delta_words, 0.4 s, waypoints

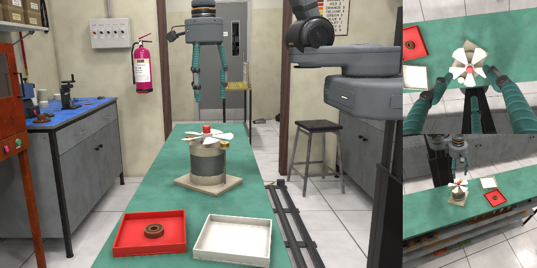R 9 113 894, 0 100 0, -55 0 83, 75. Base. Camera 1232, -1 24 97, 100 3 0

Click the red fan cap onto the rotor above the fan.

R up 1 near 1 tipaway 0 open 15 B500500500
